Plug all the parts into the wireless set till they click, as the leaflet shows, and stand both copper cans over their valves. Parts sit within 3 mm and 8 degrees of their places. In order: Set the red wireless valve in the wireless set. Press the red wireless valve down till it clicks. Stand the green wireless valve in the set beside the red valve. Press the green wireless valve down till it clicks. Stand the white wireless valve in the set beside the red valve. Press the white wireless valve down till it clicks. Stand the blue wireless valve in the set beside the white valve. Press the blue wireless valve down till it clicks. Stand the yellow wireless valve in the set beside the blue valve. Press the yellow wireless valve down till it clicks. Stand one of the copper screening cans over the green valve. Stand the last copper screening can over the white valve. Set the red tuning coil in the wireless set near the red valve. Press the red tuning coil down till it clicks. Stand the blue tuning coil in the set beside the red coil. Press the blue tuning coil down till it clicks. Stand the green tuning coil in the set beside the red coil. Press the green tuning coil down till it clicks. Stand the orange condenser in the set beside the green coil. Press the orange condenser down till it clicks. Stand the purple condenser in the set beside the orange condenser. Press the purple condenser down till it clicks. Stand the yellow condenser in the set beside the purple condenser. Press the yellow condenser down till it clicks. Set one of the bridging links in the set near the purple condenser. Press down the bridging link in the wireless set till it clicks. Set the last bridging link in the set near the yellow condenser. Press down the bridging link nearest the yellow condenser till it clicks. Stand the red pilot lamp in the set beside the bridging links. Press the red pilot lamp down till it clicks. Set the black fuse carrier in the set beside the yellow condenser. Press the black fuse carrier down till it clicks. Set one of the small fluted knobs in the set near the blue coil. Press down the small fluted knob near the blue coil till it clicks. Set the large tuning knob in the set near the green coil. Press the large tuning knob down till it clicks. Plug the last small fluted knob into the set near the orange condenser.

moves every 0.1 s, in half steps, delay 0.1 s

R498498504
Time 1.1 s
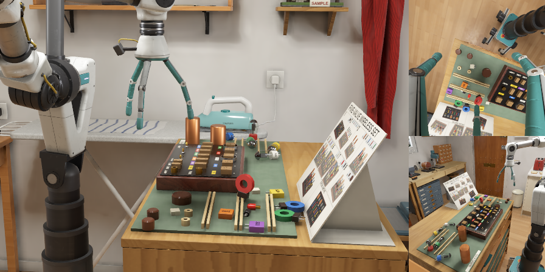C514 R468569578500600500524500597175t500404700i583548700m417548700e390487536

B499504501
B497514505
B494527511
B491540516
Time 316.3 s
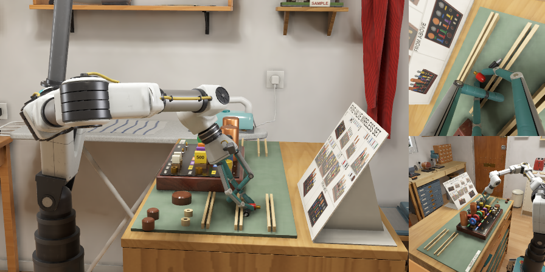C514 R534627583554584493417555510049t500554654i517510699m483510700e439549521

hold
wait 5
Ri489493500m510495500
Ri481489495m520489495
hold
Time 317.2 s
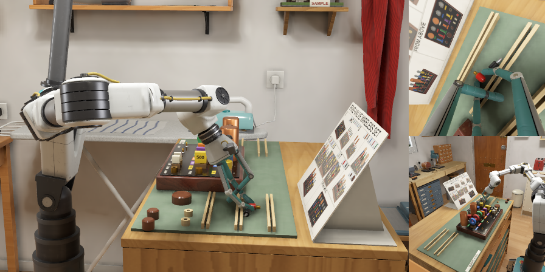C514 R534627583554584493417555510046t500554654i515509699m484509700e439549521

Ri474488488m528487487
Ri474493489m526491489
Ri475495490m525494490
Ri476499492m524498492
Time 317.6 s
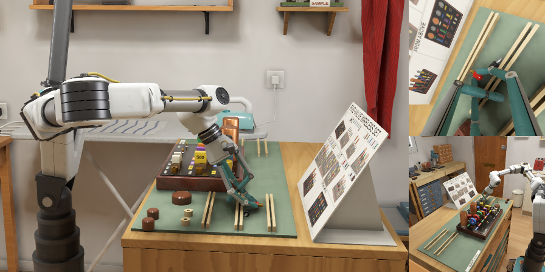C514 R534627583554584493417555510038t500554654i512498698m489499698e439549521

hold
hold
R498480501501500502500
R497462502504502502500
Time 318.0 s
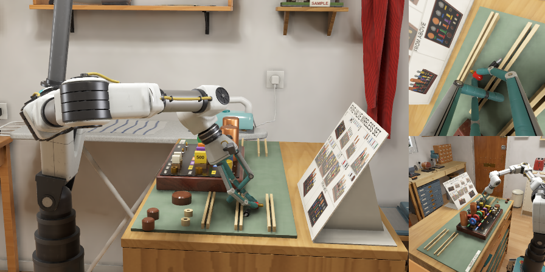C514 R534627583554584493417555510038t500554654i512499698m488500699e439549521

R492442506515506507500e480490492
R481434514525510511500
R463432527540516521500
R442436539551520530500
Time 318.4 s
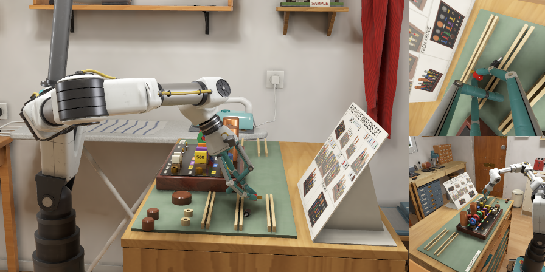C514 R533620584552586498416551516038t500554654i512499698m488500699e436547521

R430444550561524540500
R422450556566528546500
R422458556566530554500
R423462558563532560500e486524488
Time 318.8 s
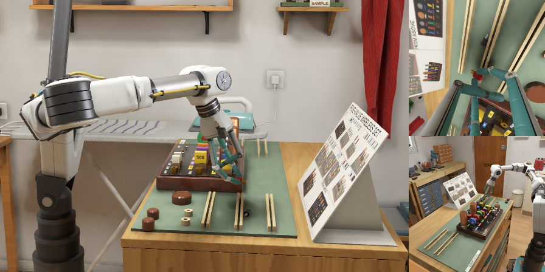C514 R522612592536591519412526539038t500554654i512499698m488500699e432549518

R425468557560532566500
R428472557556530571500
R428476557553528573500
R426478558548526577500
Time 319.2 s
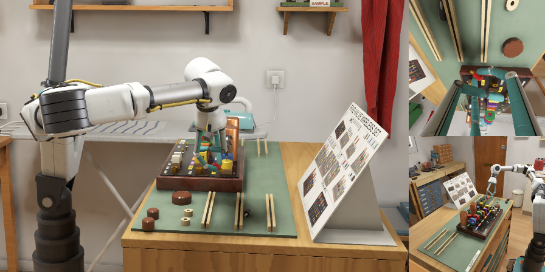C514 R508606603510588546420479556038t500554654i512499698m488500699e430553516

R422482563543524580500
R418486567537520582500e513526501
R417490570532516578500
R420496567526512570500
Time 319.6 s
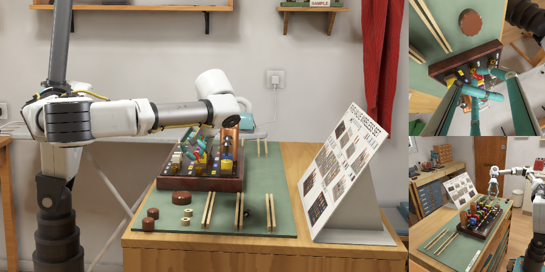C514 R494603614483572568447436555038t500554654i512499698m488500699e432558516

R434508555519508558500
R449522542514504544500
R467534526508502529500
R482542516
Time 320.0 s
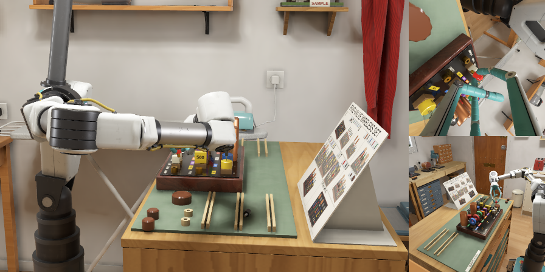C514 R482602624465553577476415548038t500554654i512499698m488500699e434562516

R493532507
hold
hold
hold
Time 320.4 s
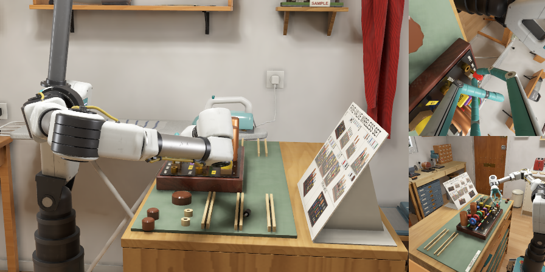C514 R480608626462549578482413546038t500554654i512499698m488500699e435565516

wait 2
R498500501
R498504501
R498506501
R498506501
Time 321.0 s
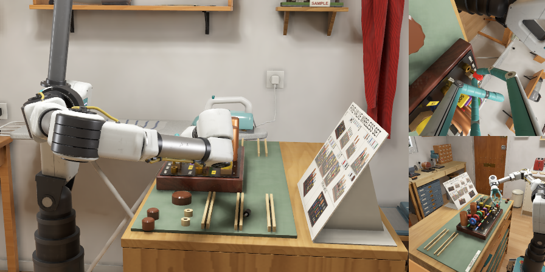C514 R480608626462550578482413546038t500554654i512499698m488500699e435565516

R498506501
R498506501
R498506501
R498506501
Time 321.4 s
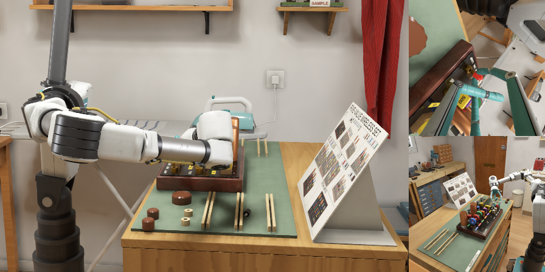C514 R480609625462550578482413546038t500554654i512499698m488500699e435565516

R498506501
R498506504
R498506504
R498506504
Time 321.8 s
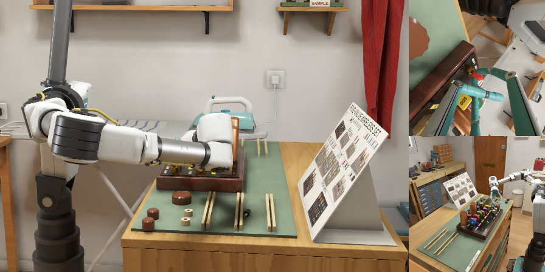C514 R480611625462550578482413546038t500554654i512499698m488500699e435566516

R498508501
R498508501
R498506501
R498506504
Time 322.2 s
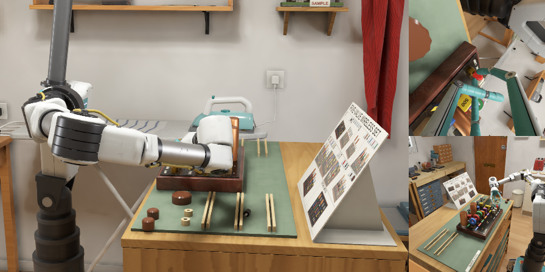C514 R480612625462550578482413546038t500554654i512499698m488500699e435566516

R498506504
R497506502
R498506501
R498508501
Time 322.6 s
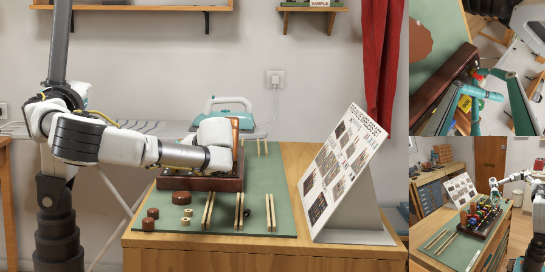C514 R480613625462550578482413546038t500554654i512500698m488501699e436567516

hold
R498498504
R498496504
hold
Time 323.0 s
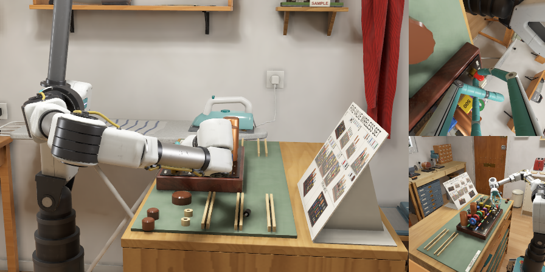C514 R480614625462549578482413546038t500554654i512502699m489503699e436567516

hold
hold
hold
Ri510506500m490506500
Ri516509499m484510499
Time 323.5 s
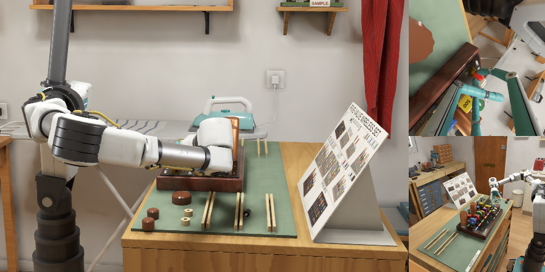C514 R480613625462550578482413546038t500554654i512501699m488502699e436567516

hold
Ri510507500m491506500
Ri496501501m504500501
Ri492500501m508498501
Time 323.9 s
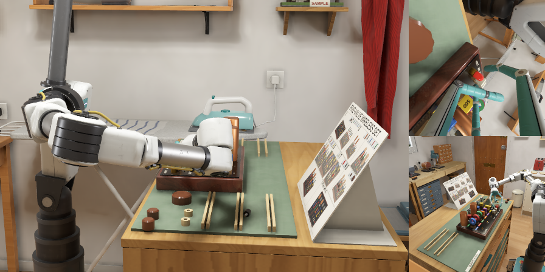C514 R480614625462550578482413546062t500554654i527511698m473512698e436567516

Ri491499501m508498501
R497498502
hold
Rm501500500
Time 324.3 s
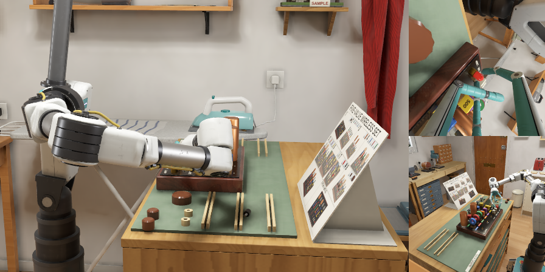C514 R480614625462550578482413546050t500554654i518510699m482510700e436567516

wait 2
R500486500496500495500
R502474496491498487500
R501462494480496472500
R499458496471492459500
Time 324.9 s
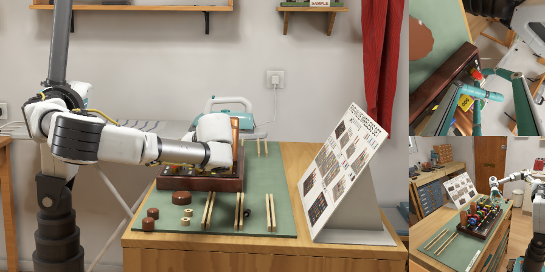C514 R480612625463553576479415549050t500554654i518510699m482510700e435566516

R494454499460488445500
R488454501452484436500
R482454506445480434500
R476458508442476436500e503402528
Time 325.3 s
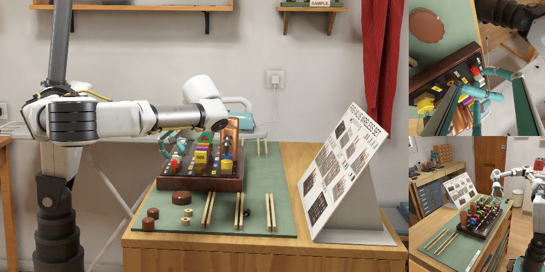C514 R480607623478577560453438562050t500554654i518510699m482510700e433557517

R474470509443476442500e507404534
R474484509448478451500
R481502508460484465500
R489514505474488477500
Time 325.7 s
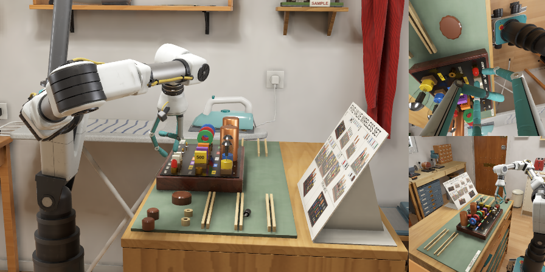C514 R478604622500595532430477568050t500554654i518510699m483510700e435542522

R495516504
hold
hold
hold
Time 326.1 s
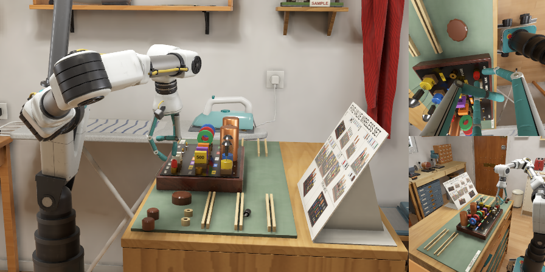C514 R478606622506597524427488567050t500554654i518510699m483510700e437537525

hold
R498502501
R500508500
R500510500
R498510501
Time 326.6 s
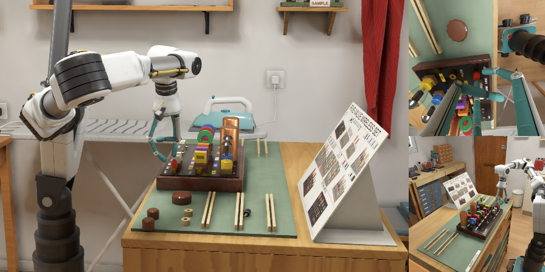C514 R478607622505597524427488567050t500554654i518510699m483510700e437537525

R498510501
R498512501
R500514503
R498518501
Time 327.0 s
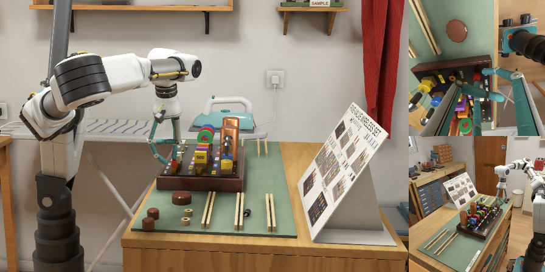C514 R478608622506597524427488567050t500554654i518510699m482510699e437538524

R498520501m501499501
R498524501m501498503
R498528501m501498504
R498530501m503496505
